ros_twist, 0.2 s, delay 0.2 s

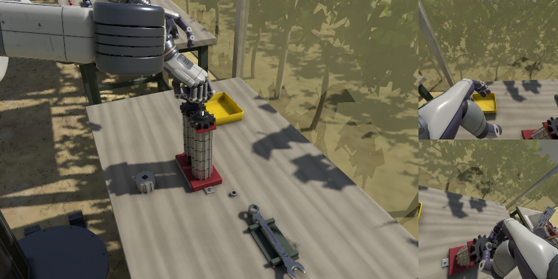R 541 -168 220, 1 1 -100, 77 -64 0, 13, tips 18 27 106, 18 66 108, 6 43 74, -10 40 66, -21 39 59. L 574 40 292, 15 -56 -82, -97 -26 0, 72, tips 15 -3 124, 24 -90 125, 6 -90 125, -10 -40 66, -21 -39 60. Base. Camera 274 -877 677, 32 73 -61, 92 -40 1

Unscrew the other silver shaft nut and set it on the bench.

right_twist: {linear: {x: -0.003, y: 0.006, z: 0.001}, angular: {x: 0.00, y: 0.00, z: -0.80}}
right_gripper: {position: 0.006}
right_thumb: {thumb_x: 0.000, thumb_y: -0.021, thumb_z: 0.001}
right_index: {index_x: 0.005, index_y: -0.016, index_z: 0.001}
right_middle: {middle_x: 0.000, middle_y: 0.000, middle_z: 0.000}
right_ring: {ring_x: 0.000, ring_y: 0.000, ring_z: 0.000}
right_little: {little_x: 0.000, little_y: 0.000, little_z: 0.000}
left_twist: {linear: {x: 0.000, y: 0.000, z: 0.000}, angular: {x: 0.00, y: 0.00, z: 0.00}}
left_gripper: {position: 0.072}
left_thumb: {thumb_x: 0.000, thumb_y: 0.000, thumb_z: 0.000}
left_index: {index_x: 0.000, index_y: 0.000, index_z: 0.000}
left_middle: {middle_x: 0.000, middle_y: 0.000, middle_z: 0.000}
left_ring: {ring_x: 0.000, ring_y: 0.000, ring_z: 0.000}
left_little: {little_x: 0.000, little_y: 0.000, little_z: 0.000}
cmd_vel: {linear: {x: 0.000, y: 0.000}, angular: {z: 0.00}}
